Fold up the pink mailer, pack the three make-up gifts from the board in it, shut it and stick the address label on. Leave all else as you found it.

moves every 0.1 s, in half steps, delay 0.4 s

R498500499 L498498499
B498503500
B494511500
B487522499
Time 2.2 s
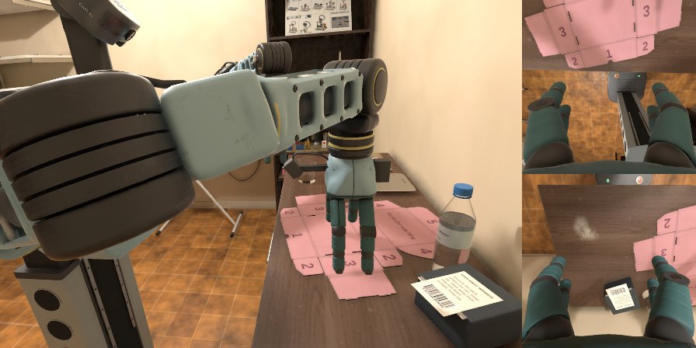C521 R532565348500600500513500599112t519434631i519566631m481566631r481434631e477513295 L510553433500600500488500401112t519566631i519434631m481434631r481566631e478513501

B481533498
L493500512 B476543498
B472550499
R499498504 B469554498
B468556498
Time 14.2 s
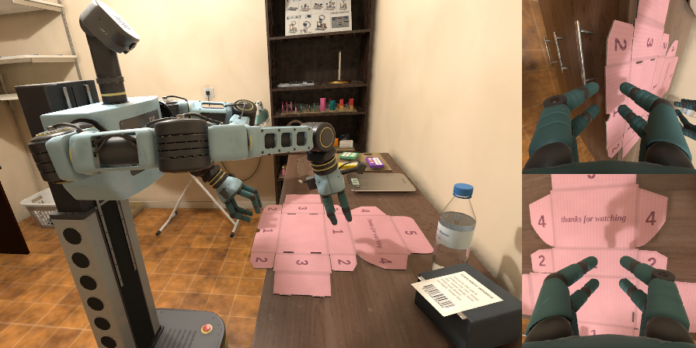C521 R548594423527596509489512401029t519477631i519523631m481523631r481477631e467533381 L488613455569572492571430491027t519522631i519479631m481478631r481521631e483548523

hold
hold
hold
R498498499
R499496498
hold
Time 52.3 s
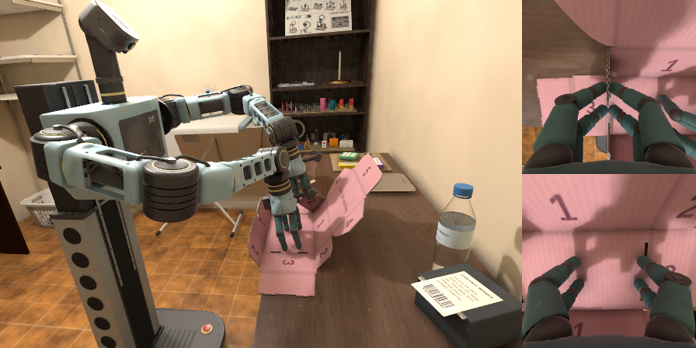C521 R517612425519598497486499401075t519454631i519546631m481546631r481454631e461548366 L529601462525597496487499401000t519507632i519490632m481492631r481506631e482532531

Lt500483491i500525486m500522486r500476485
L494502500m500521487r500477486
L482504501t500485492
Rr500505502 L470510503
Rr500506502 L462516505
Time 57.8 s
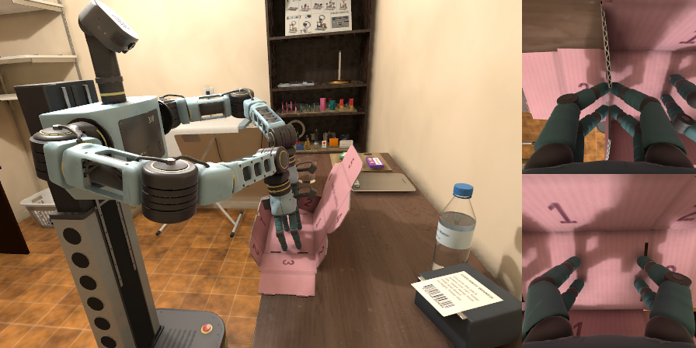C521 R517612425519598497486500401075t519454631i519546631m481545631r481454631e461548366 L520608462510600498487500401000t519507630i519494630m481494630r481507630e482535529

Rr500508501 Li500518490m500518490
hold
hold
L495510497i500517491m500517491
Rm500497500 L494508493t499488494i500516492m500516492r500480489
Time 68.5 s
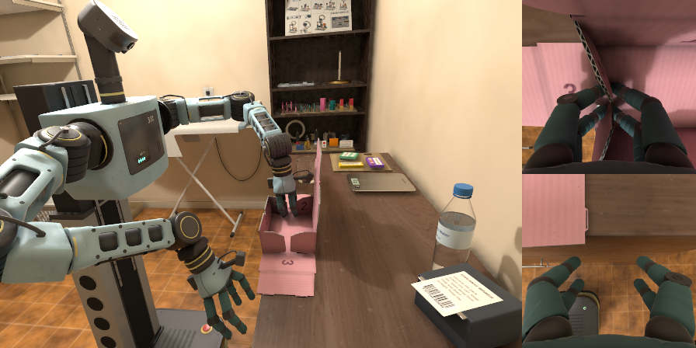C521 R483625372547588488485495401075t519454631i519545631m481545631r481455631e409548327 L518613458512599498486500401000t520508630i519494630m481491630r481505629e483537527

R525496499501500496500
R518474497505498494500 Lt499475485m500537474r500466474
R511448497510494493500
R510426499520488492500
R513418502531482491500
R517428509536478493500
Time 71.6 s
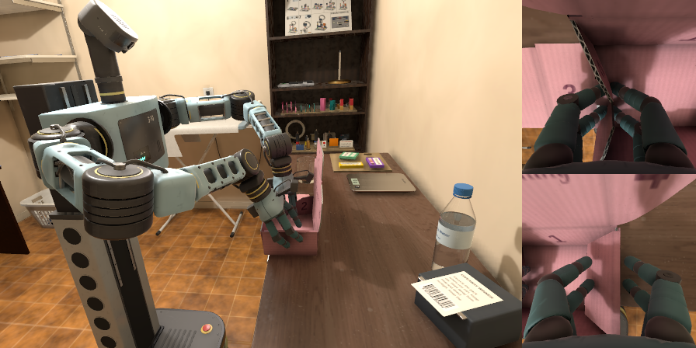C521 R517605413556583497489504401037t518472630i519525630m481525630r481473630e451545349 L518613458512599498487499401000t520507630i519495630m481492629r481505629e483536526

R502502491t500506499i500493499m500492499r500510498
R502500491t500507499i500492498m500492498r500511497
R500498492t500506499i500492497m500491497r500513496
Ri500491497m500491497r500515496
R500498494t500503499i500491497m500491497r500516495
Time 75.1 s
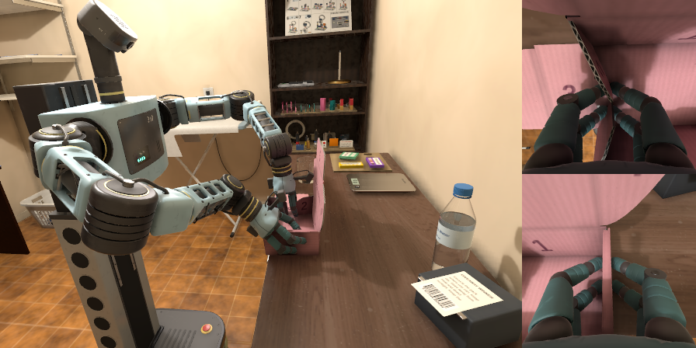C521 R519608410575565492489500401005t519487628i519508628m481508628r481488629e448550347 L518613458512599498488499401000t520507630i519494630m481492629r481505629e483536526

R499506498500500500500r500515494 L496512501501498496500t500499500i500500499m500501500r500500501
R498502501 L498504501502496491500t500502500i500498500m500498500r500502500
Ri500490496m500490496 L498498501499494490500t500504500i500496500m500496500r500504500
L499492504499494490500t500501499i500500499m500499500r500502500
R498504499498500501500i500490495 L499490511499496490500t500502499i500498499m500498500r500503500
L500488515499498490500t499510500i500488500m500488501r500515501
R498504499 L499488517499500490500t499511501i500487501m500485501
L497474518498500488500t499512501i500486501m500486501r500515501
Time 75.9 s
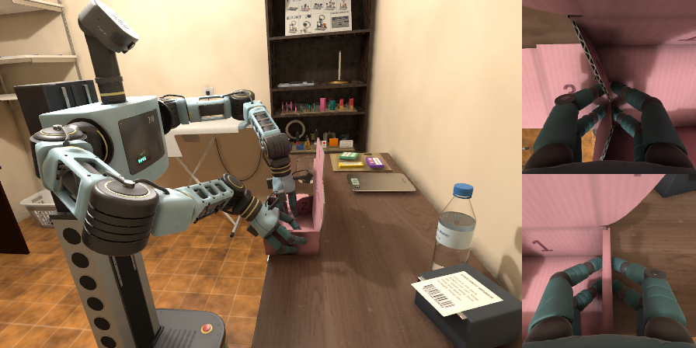C521 R519608410575566492489500401005t519487629i519508628m481509628r481488629e448549347 L518613458515599498490500401004t520511630i519491630m481489629r481507629e483536527

L494448516499500482500t499512501i500486501m500488501r500513501
L491420517498500480500t500511501i500488501m500491501r500511501
L487398520500500479500t500514500i500486500m500488500r500514500
L476406539499500484500t500509500i500490500m500491500r500510500
L460438568t500509500i500490500m500491500r500510500
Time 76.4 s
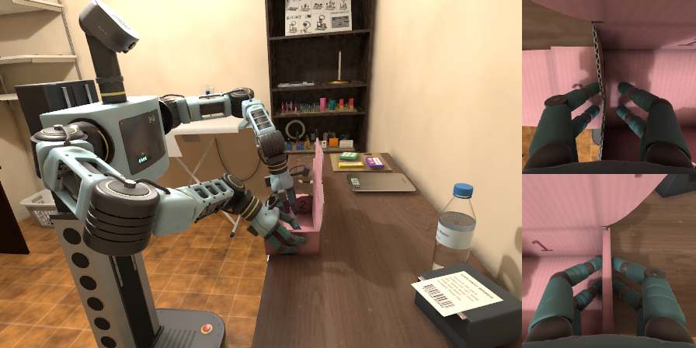C521 R519608410575566492489500401005t519487629i519508628m481509628r481488629e448549347 L518609461522597497491499400028t519522631i519478631m481475630r481522630e481533532

L446472598t500507500i500491500m500492500r500509500
L436492615
L437512617t500504500i500495500m500495500r500505500
L442538611
Rm500489495 L450562605502500499500t500503500i500498500m500497500r500503500
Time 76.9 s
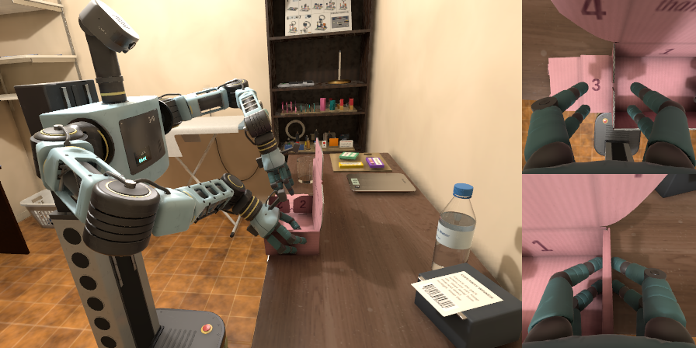C521 R519608410575566492489500401005t519487629i519508628m481509628r481488629e448549347 L514593469534594496491499400060t519538631i519462631m481462631r481538631e475526546

L453578602r500502500
L457586594501500498500t500502500i500498500m500498500r500502500
L461592587502498493500
L474602566504496486500
L489616541508496477500
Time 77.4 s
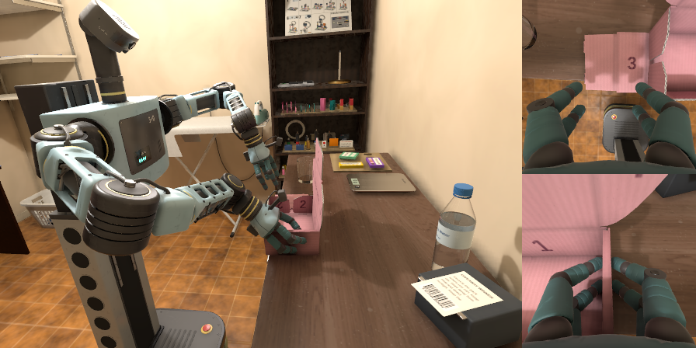C521 R519608410575566492489500401005t519487629i519508628m481509628r481488629e448549347 L504598491535594496491499400072t519544631i519456631m481456631r481544631e457533566

L499604519507496475500
L501568504504498480500
L499532498
hold
hold
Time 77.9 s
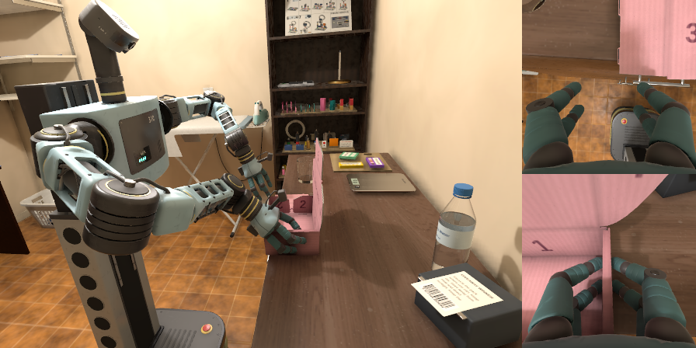C521 R519608410575566492489500401005t519487629i519508628m481509628r481488629e448549347 L499619506543590499493502400074t519545631i519455631m481455631r481545631e448541571

hold
Rt500508497i500486493m500485492r500519491 L510500497
Rt500517492i500475484m500474483r500530482 L520498498
Rt500519490i500471480m500470479r500533478 L529498498501500498500
Rt500519490 L531494499499500496500
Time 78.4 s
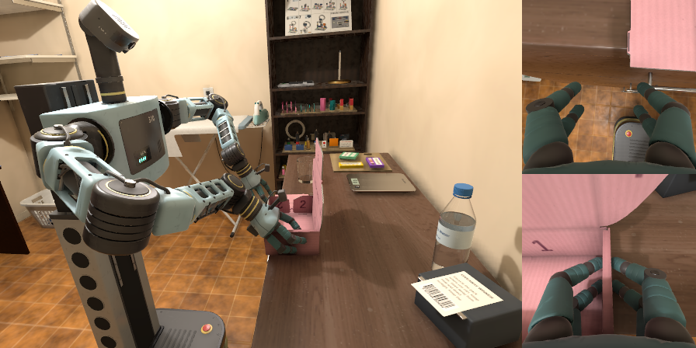C521 R519608410575566492489500401005t519487629i519508628m481509628r481488629e448549347 L499625506549587500494504400074t519545631i519455631m481455631r481545631e450543571

Rr500533478 L522474498494504495500
L515448500488506495500
L510426499478514496500
Rr500533477 L511416495470518497500
L511426488464522498500
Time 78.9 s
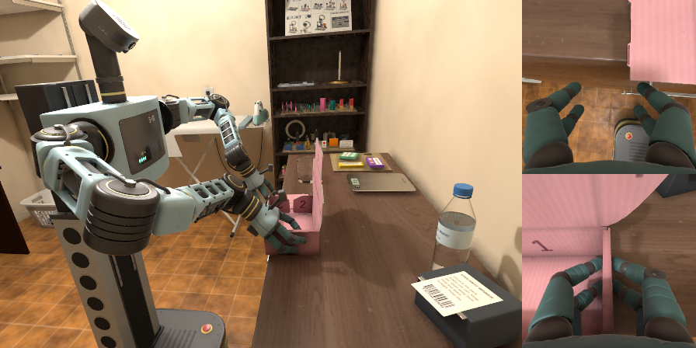C521 R519608410575566492489500401003t519488628i519508628m481508628r481489629e448549347 L504624506550587500493504400074t519545631i519455631m481455631r481545631e451542570

L511440480463522501500
L510452476463522503500
L511454474464520505500
Rt500517491i500470479m500471479 L515450460464520511500
L523444445463520517500t500501500
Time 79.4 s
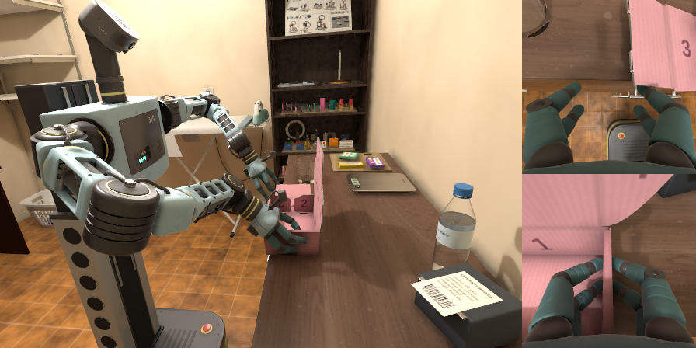C521 R519608410575566492489500401003t519489628i519508628m481508628r481489629e448549347 L506612505550585483485490402074t519545631i519455631m481455631r481545631e440540575

L538438424471516523500
Re501504502 L548438410481510529500t500500499i500501500m500501500r500499500e604470458
Re502496501 L553444392491506526500t500495500i500508500m500509500r500491500e624462440
L550454383496502520500t500488499i500519499m500519499r500481499
R498504499500498500500 L538470384502498512500t500478497i500533494m500533494r500467494
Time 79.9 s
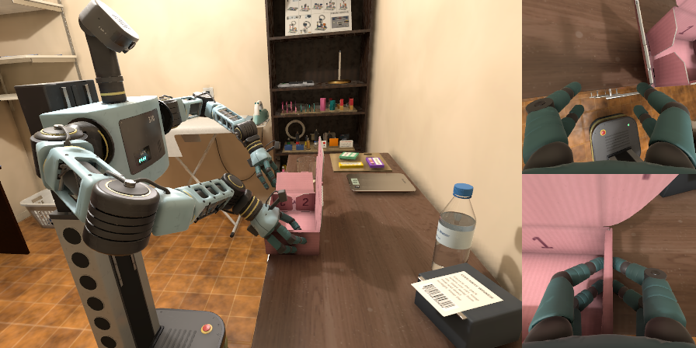C521 R519608410575566492489500401003t519489628i519508628m481507627r481489629e448549347 L509601497539580453472462412074t518545631i519455631m481455631r481545631e439538576

L525486396508496506500t500475495i500536490m500536490r500464490
L513498411516494499500t500505501i500493501m500492501r500508501
L506506421526490496500t500512503i500484504m500484504r500517504
L501520433535486492500t500514503i500479505m500479505r500524505
L499534440540484486500t500502501i500493501m500494501r500515503e566464401
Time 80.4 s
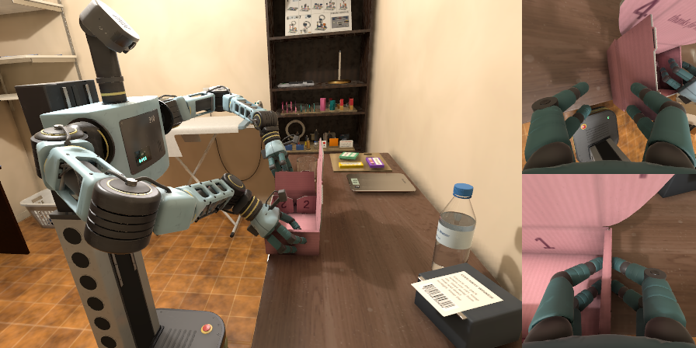C521 R519608410575566492489500401003t519489628i519508628m481507627r481489629e449549347 L519592475525582448475454415035t518528629i519476629m481477629r481523629e461532562

L502548458539482478500t500497500r500513502e556476408
L508554477537482470500t500495500i500504500m500504500r500503501e545490420
L513552494531482464500t500498500r500496500e534502433
L515548502525484459500t500490498i500516497m500516497r500481497e529508437
L515544502521486458500t500488497i500520495m500519495r500476495e525516444
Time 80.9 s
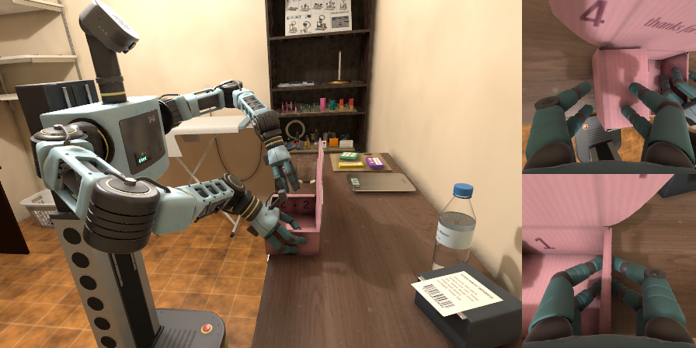C521 R519608409575566492489500401003t519489628i519508628m481507627r481489629e448549347 L520595461531589468481473406050t518534631i519468631m481468631r481531631e475526545

L515538500515488460500t500494499i500510498m500510498r500486498
L511526501510492470500t500498500i500504499m500505499r500492499
L507518502t500499500i500503499m500504499r500496499
L504510505i500504499m500506499r500495499
L502506508t500497499i500506498m500507498r500494498
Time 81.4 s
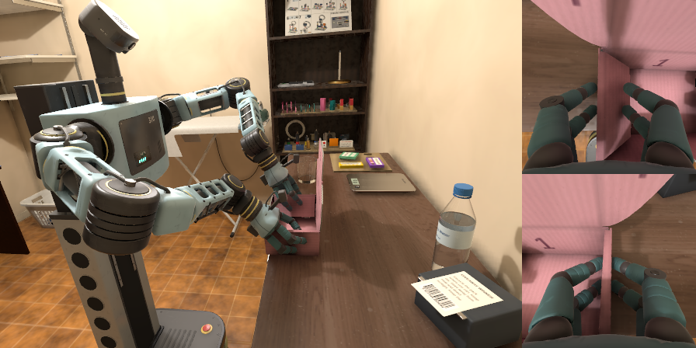C521 R519608409575566492489500401003t519489628i519508628m481507627r481489629e448549347 L523604460553584488488494401028t518524630i519479629m481478630r481524630e480526535

L503504510t500497499i500507498m500508498r500492498
L503502510t500497499i500508498m500509497r500491497
L503502510t500497499i500508498m500510497r500489497
L501502510t500497499i500508497m500510497r500487496
Lt500497499i500509496m500511496r500485495
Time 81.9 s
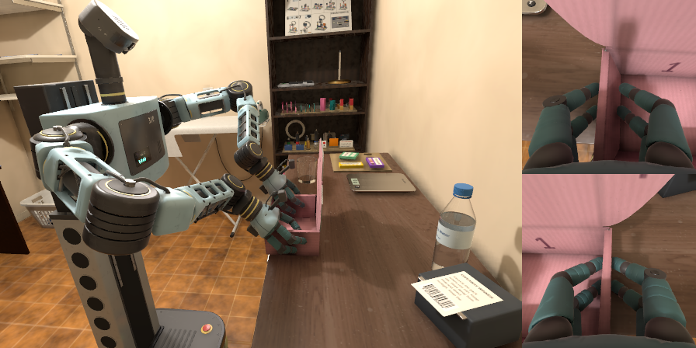C521 R519608409575566492489500401003t519489628i519508628m481507627r481489629e448549347 L525607460564576494491499400021t518520629i519483629m481481629r481519629e481529531

Lt500497499i500510496m500511496r500484495
Lt500497499i500510496m500512495r500482494
Lt500497499i500511495m500513494r500481493
Lt500496499i500512495m500514494r500480493
Li500513494m500515494r500479492
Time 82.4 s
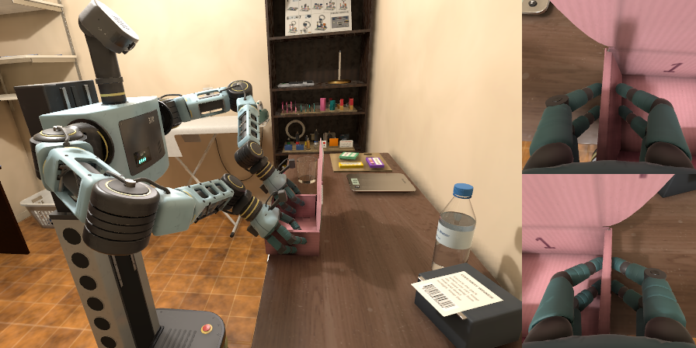C521 R519608409575566492489500401003t519489628i519508628m481507627r481489629e448549347 L525607461564576493491499400014t518516628i519486628m481484628r481521629e481529532

Lt500496498i500515493m500516493r500478491
Lt500495498m500517492r500476490
Lt500494498i500517492m500518492r500475490
Lt500494498i500518491m500519491r500474489
Lt500493497i500519491m500520490r500473488
Lt500492497i500519490m500521489r500472487
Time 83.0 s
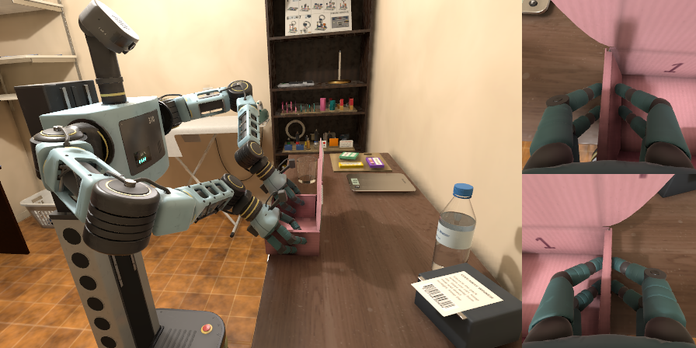C521 R519608409575566492489500401003t519489628i519508628m481507627r481489629e448549347 L525607461564577493491499400011t518514627i519487628m481485628r481520629e481529532

Li500520489m500522488r500471486
Lt500491496i500521488m500523488r500470486
Lt500491496i500522487m500524487r500470485
Lt500490496i500523487m500525486
L499500502i500523486m500525485
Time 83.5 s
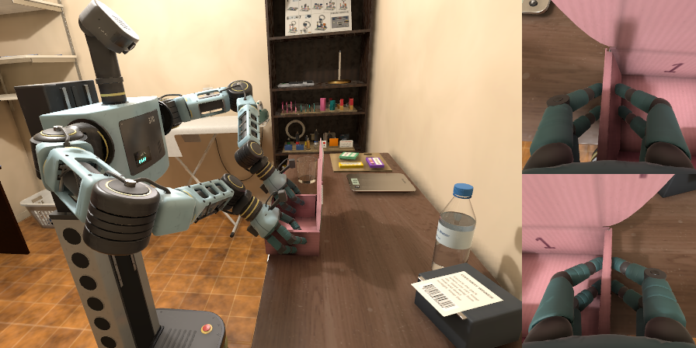C521 R519608409575566492489500401003t519489628i519508628m481507627r481489629e448549347 L525607462564576493491499400010t518514627i519487628m481486628r481519629e481529532

Lt500491496i500521488r500482490
L499498498t500490496i500521487m500523486r500481490
Rr500534476 L510498497501506502500t500490495r500481489
L520496496501512502500
L520496496500512500500m500523485
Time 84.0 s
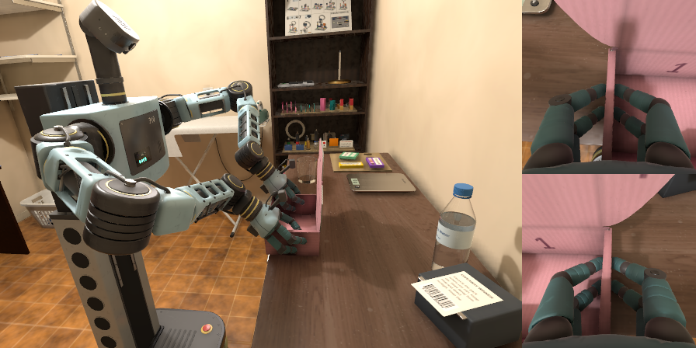C521 R519608409575566492489500401003t519489628i519508628m481507627r481489629e448549347 L525607462564576494491500400004t519511626i519491626m481490627r481509626e481529532

hold
hold
L501496498i500522487
hold
hold
L501500498500500492500t500493497i500519489m500520488r500484492
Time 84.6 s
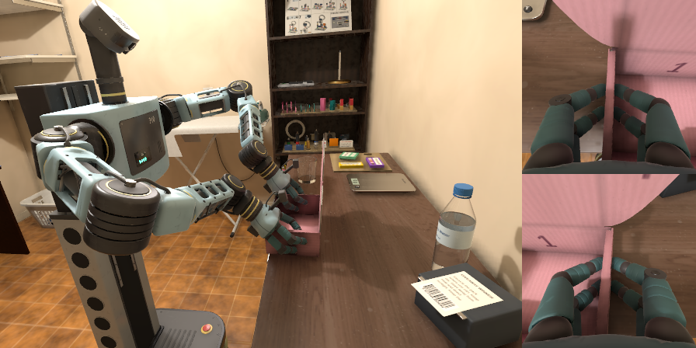C521 R519608409575566492489500401003t519489628i519508628m481507627r481488629e448549347 L528607462564577491486500401003t519511626i519491626m481490627r481509626e481529533

Rt500516492i500470478 L501504498497500482500t500497499i500513493m500515492r500490496
L501508498497500476500t500499500i500509495m500511495r500494498
L501512498494500475500t500500501i500507497m500508497r500497500
L501518498496502480500t500501501i500505498m500506498r500500501
L501522498498502486500t500501501i500503499m500504499r500500501
L501520498t500501500i500501499m500503499r500501500
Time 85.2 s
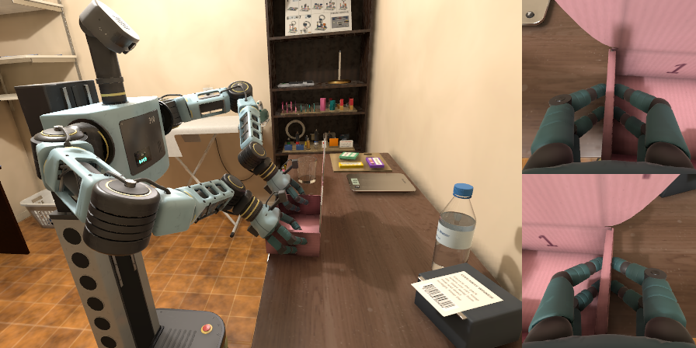C521 R519608409575566492488501401003t519489628i519509628m481507627r481488629e448549347 L528608462569572490486500401005t519512626i519491627m481490627r481510626e481530533

Rr500535475 Lt500502501m500502499r500496498
Li500501499
L500514500501500496500t500495500i500508498m500509498r500490497
hold
Li500508499r500492498
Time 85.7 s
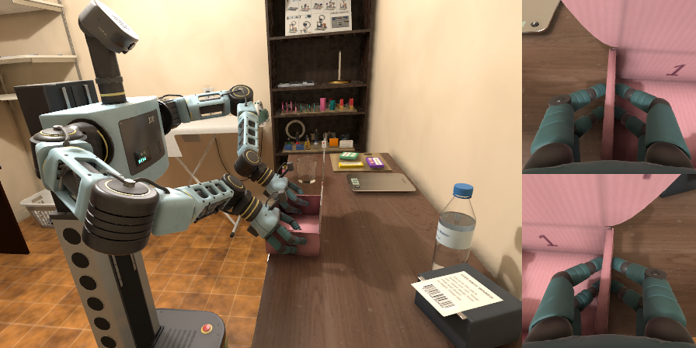C521 R519608409575566492488501401003t519489628i519509628m481507627r481488629e448549347 L529609461574566488485499401008t519514628i519490627m481489627r481512628e481533533

Li500507498
hold
R500500500500500500500 L500500500500500500500
hold
hold
hold
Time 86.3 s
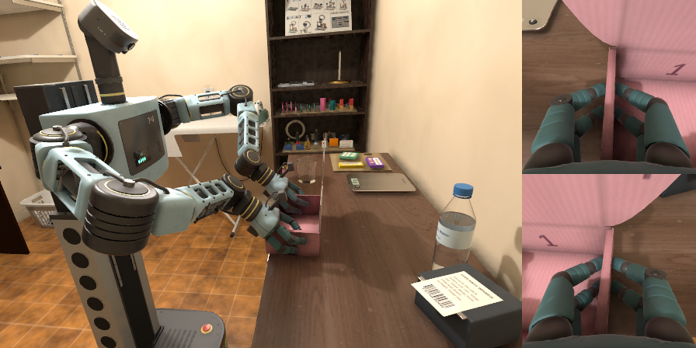C521 R519608409575566492488501401003t519489628i519509628m481507627r481488629e448549347 L529609461574566488485499401006t519512629i519490628m481489628r481510628e481533533

hold
L498508501502500493500
L498512501502500491500m500508497
L498512501502500491500
hold
